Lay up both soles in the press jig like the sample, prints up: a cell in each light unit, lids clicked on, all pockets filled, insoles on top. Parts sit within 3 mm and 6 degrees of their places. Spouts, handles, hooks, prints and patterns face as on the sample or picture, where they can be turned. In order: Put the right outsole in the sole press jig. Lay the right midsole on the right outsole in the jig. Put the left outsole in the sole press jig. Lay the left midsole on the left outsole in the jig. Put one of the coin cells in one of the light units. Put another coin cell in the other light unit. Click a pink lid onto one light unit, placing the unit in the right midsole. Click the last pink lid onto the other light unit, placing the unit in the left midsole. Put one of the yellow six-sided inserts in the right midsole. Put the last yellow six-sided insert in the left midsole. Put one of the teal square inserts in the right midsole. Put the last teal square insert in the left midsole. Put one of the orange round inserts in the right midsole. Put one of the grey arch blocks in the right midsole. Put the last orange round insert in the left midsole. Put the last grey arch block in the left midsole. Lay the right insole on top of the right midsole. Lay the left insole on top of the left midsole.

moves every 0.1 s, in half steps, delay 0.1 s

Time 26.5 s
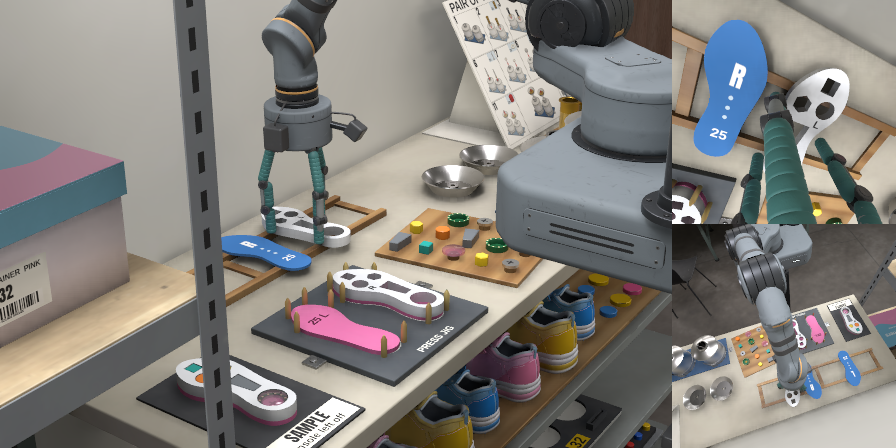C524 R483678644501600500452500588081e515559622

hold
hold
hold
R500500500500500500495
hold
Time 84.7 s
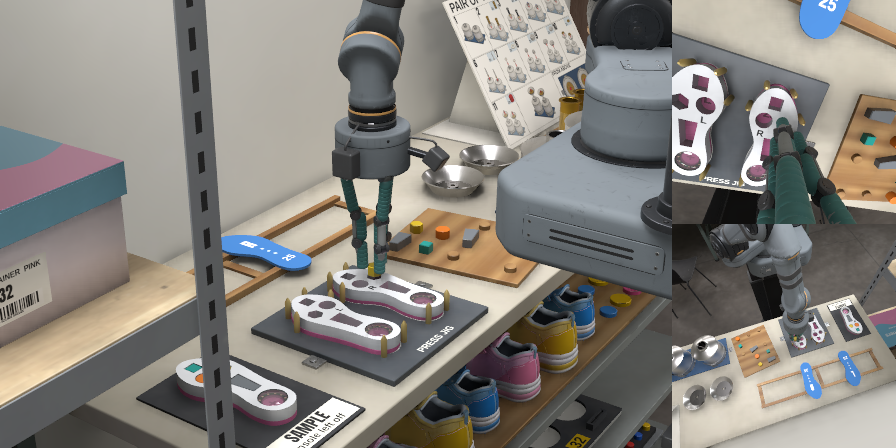C524 R509671599500600500461500592017e531543596

R499510502
R499510502
R500508500
R500508500
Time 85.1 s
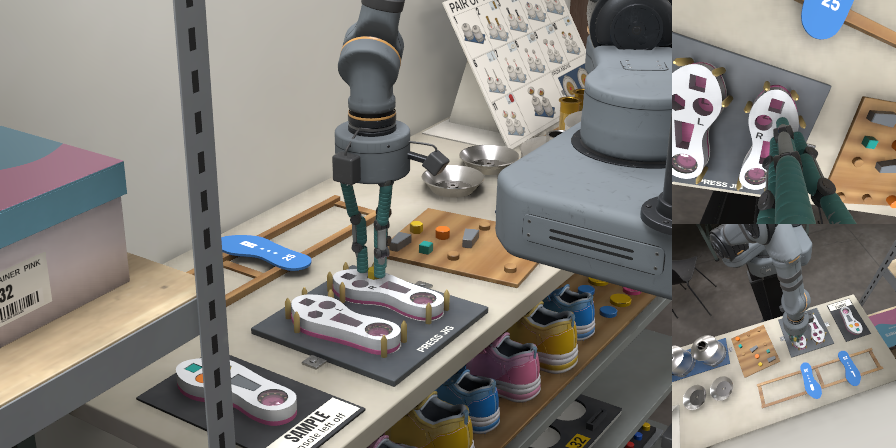C524 R509673599500600500460500592017e530544596

R500508500
R502506501
R502502501500500500510
R500500500500500500507
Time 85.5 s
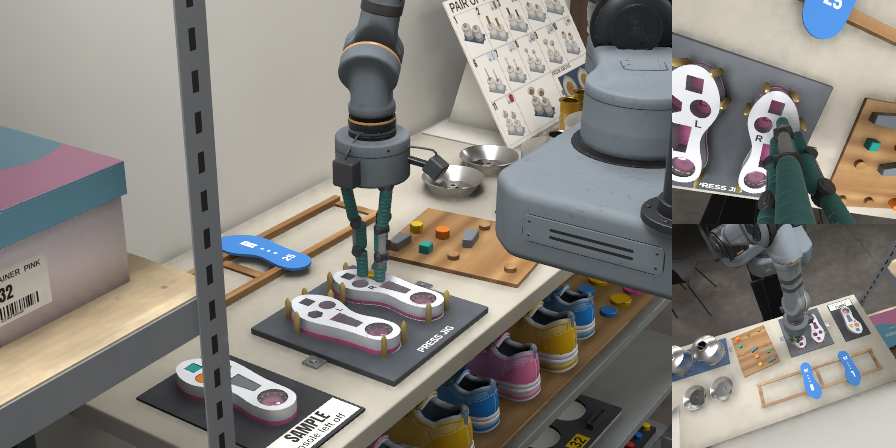C524 R509675599500600500460500592017e529545596

hold
hold
hold
hold
R501484502
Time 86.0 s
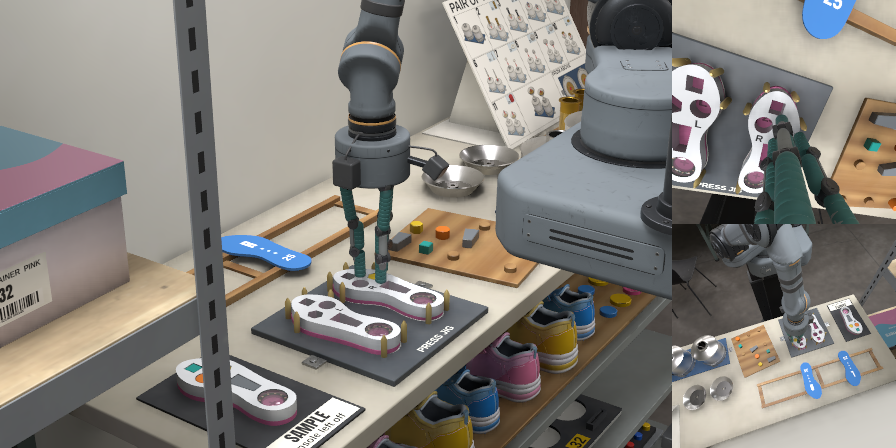C524 R509675599500600500460500592024e529545596

R503470511500502500505
R516470540500506500500e532480526
R527480572500512500500e541490547
R536490593500520500500e543498560
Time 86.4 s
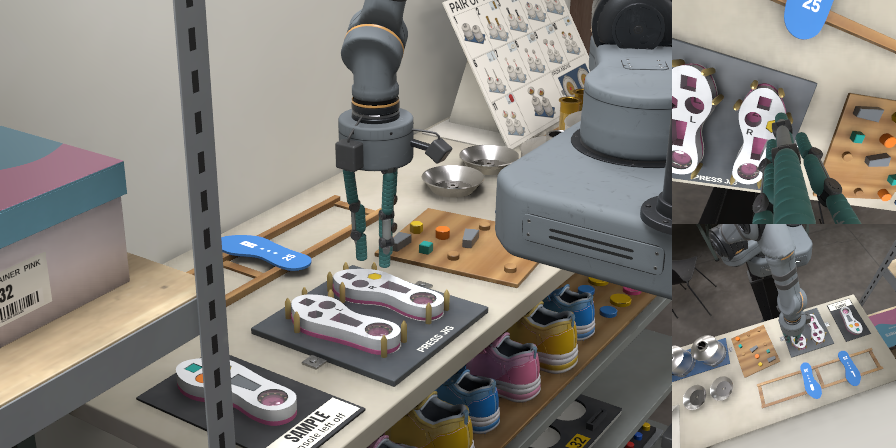C524 R511669605500600500463500593029e533542598

R536496600500526500500
R536500600500528500500
R536500600500530500500
R538500600501530498500
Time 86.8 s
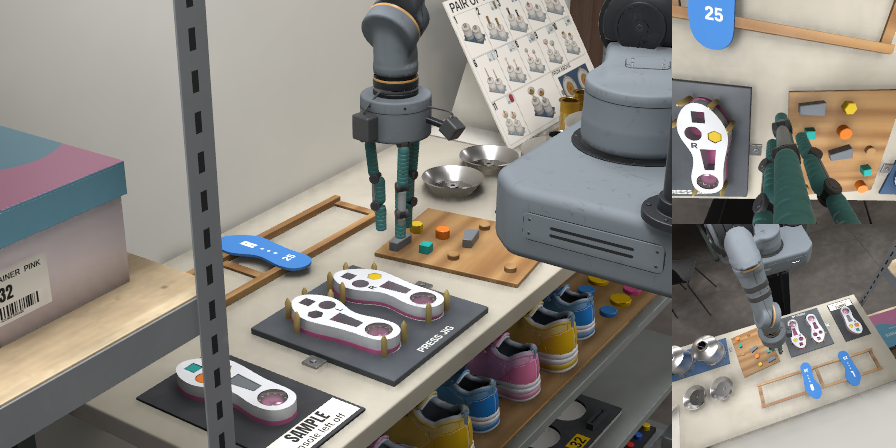C524 R519669627500600499481501598029e542542612

R537502598502528499500
R532512586502520499500
R525520565502512501500
R512524537
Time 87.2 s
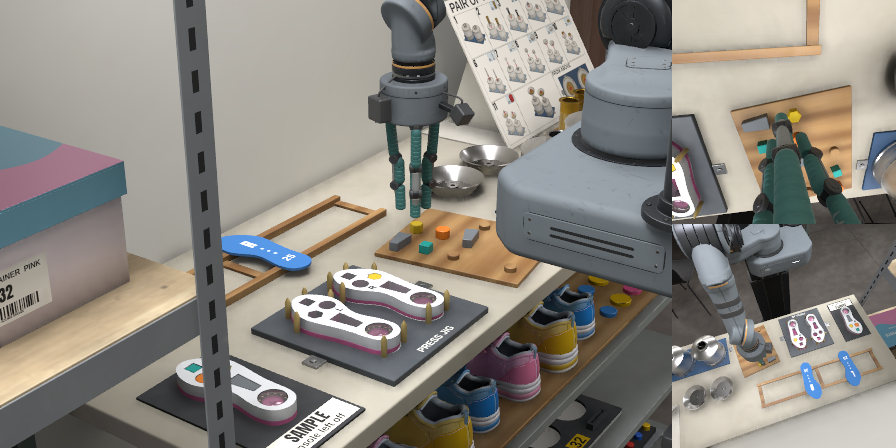C524 R526670646500600499499501600029e549545625

R502524513
R499514502
hold
hold
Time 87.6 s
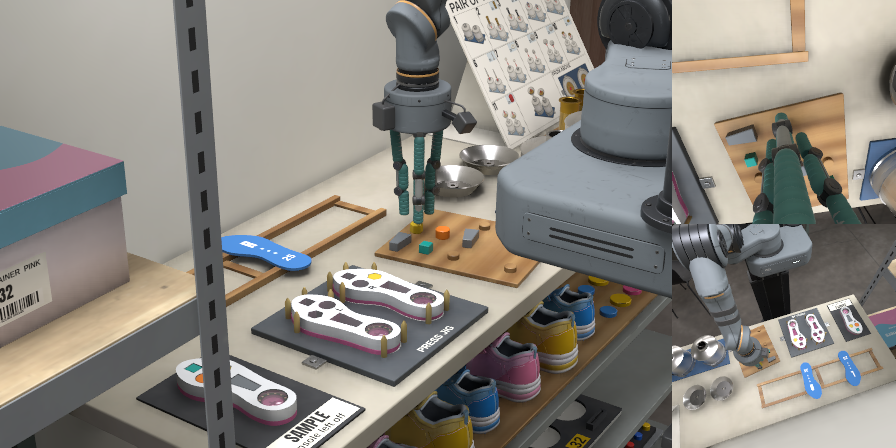C524 R527674649500600500500500600029e549549629

R499510498500494500500
R497520497500490500500
R496520499
R498514499500498500484
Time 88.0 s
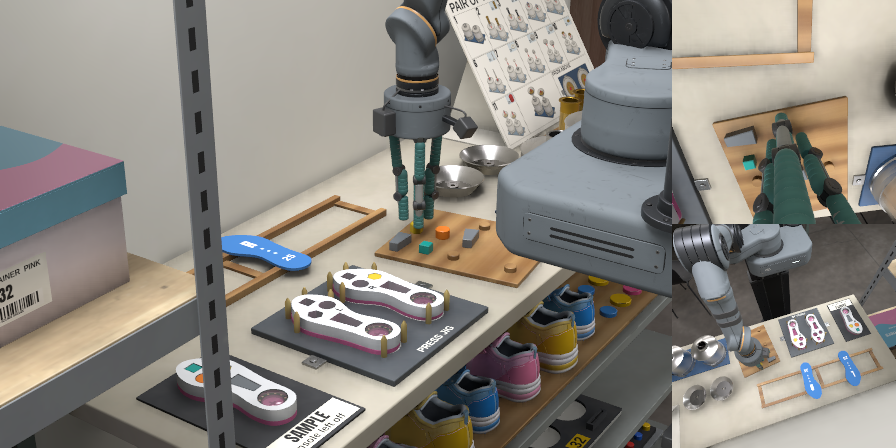C524 R527677649500600500496500600029e548551629

hold
R500504500
hold
hold
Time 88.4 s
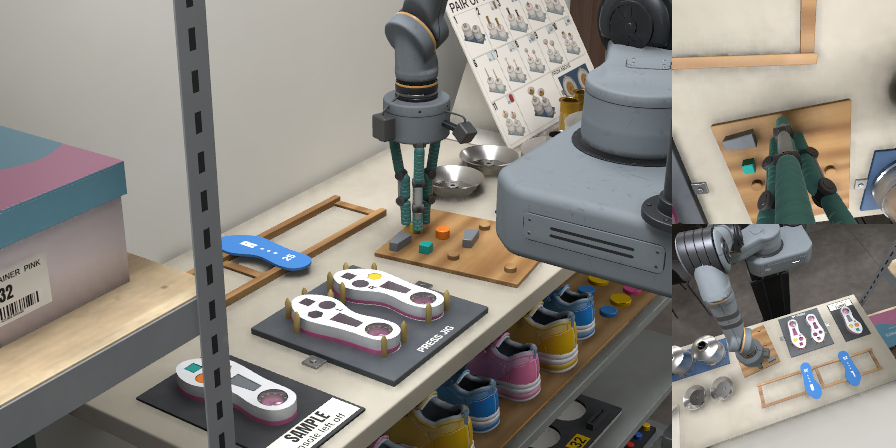C524 R527678649500600500495500600018e548552630

hold
R500500500500500500495
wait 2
R500484500
R497466495
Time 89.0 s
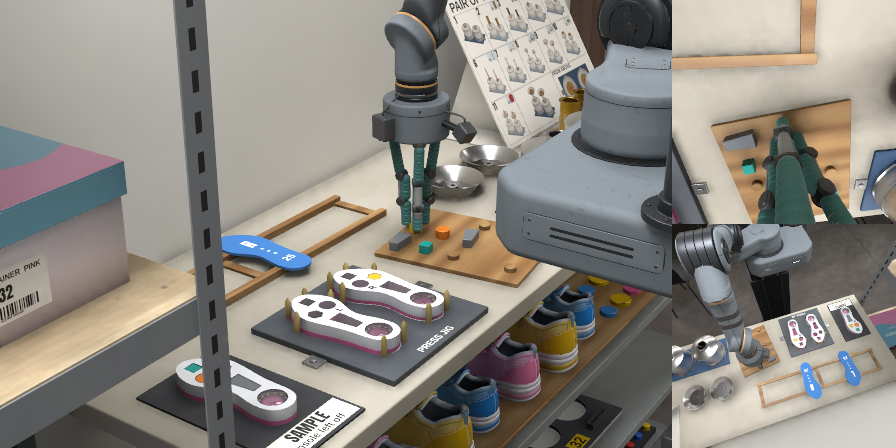C524 R527678649500600500495500600017e548552630

R489452474500502500500
R475448449501504498500
R461462424501514498500e481470443
R455484410498524499500e470480444
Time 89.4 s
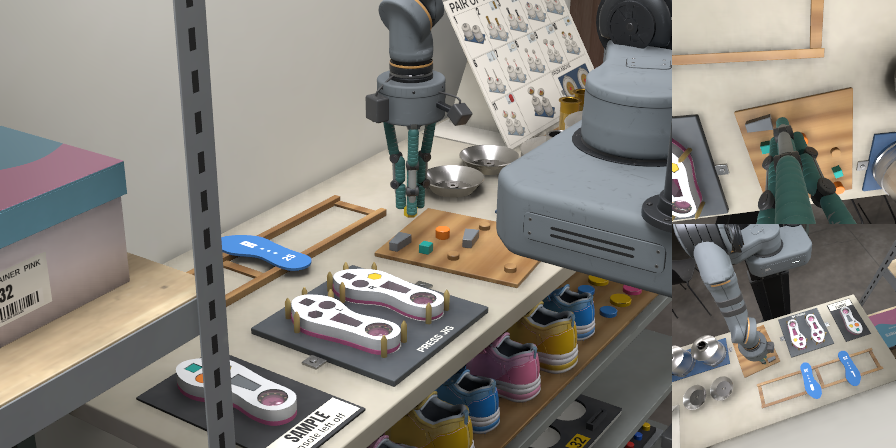C524 R523668642500600501498499600017e548544624

R455498404498528499500e462488443
R453502403498530499500
R450500405500530500500
R451500403500530500500
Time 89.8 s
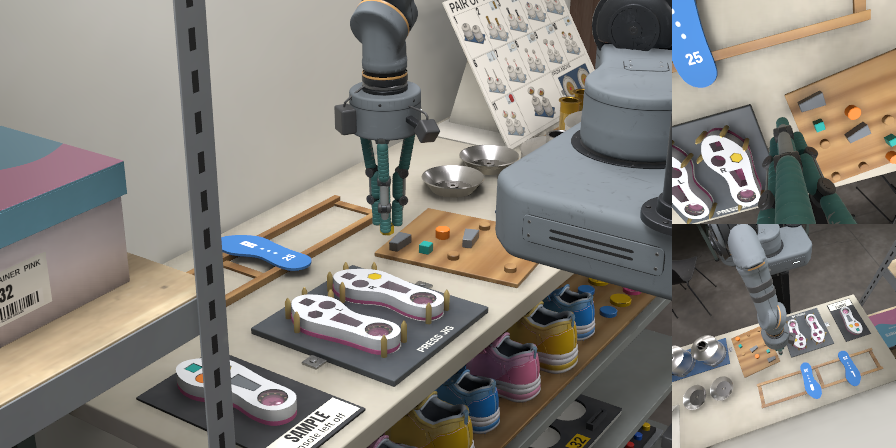C524 R513667621501600500519500598017e540541611

R451500403500530500500
R453500403498530501500
R452500405498530501500
R452500405500530500500
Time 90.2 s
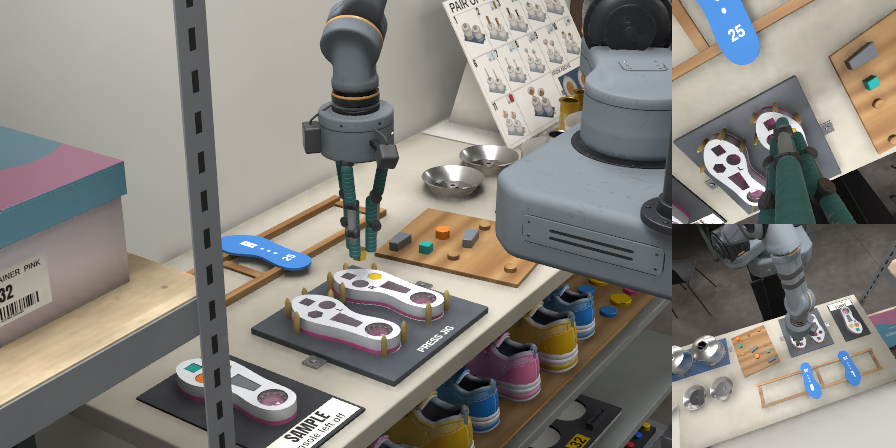C524 R503667600500600500540500591017e531541597

R450500405500530500500
R450502405499528502500
R459508418499520502500
R467514434499512502500
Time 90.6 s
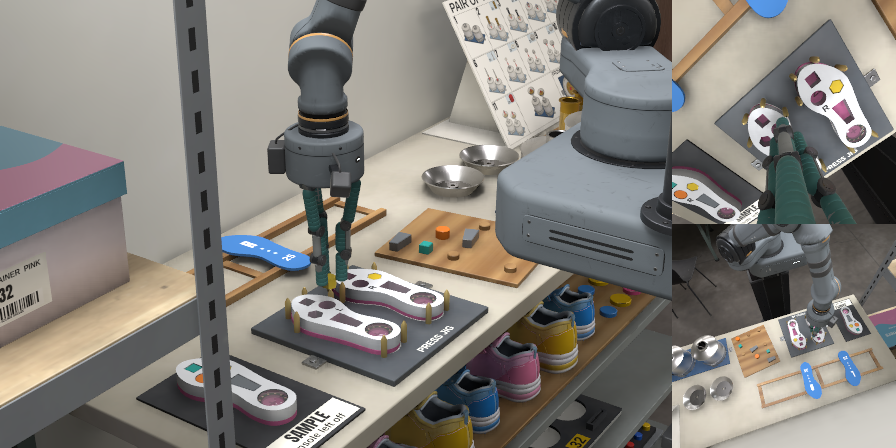C524 R492667579500600500558500581017e523542583

R480520461
R492522485
R498514499
R501504502
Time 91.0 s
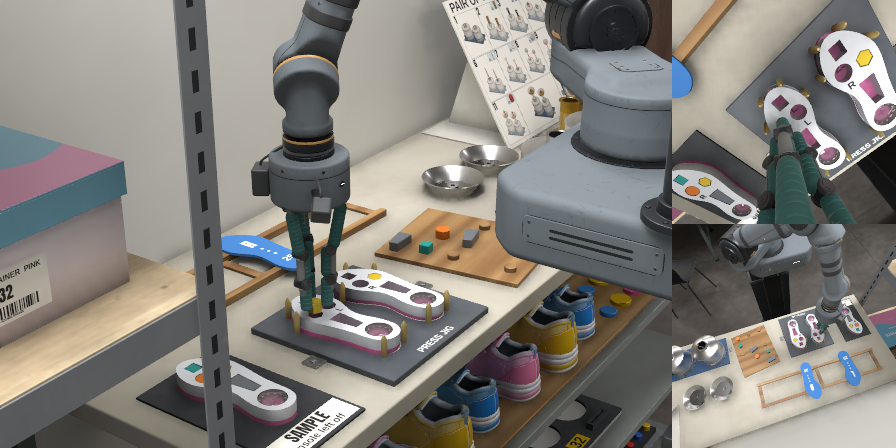C524 R489671572500600500561500579017e518546577

hold
hold
hold
R500502500
Re506510502
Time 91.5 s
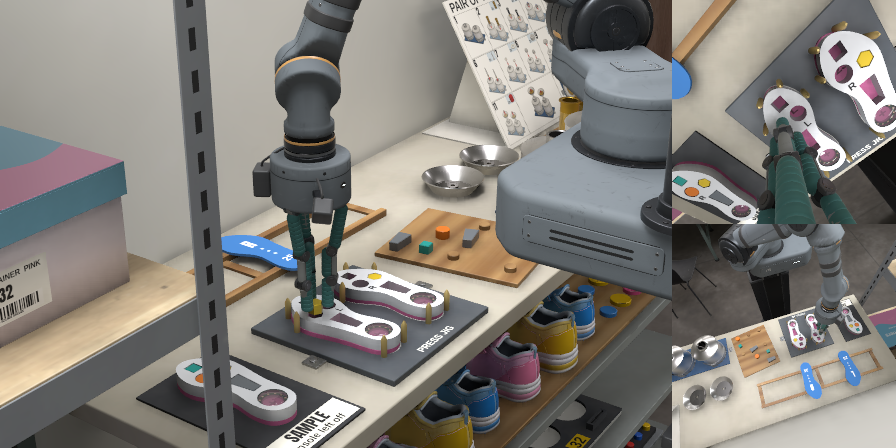C524 R489672572500600500561500579017e518546577

R501506498
R502510501
R500510500
R500510500
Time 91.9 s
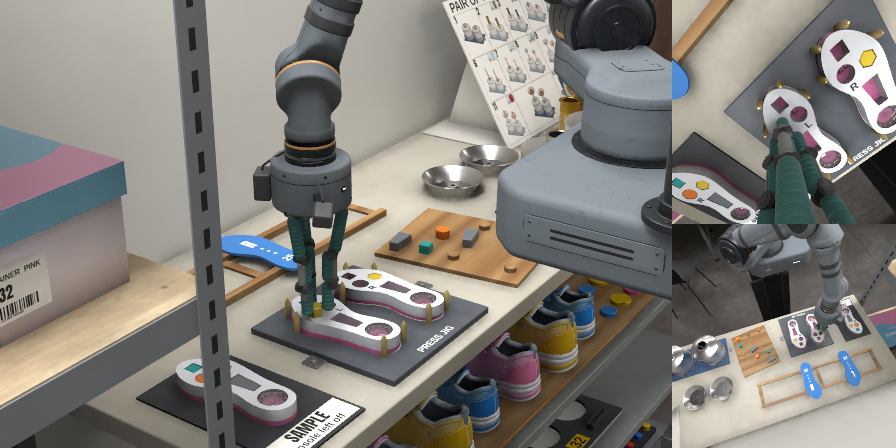C524 R489673572500600500561500579017e518547577

R500508500
R500508500
hold
R500502500500502500510
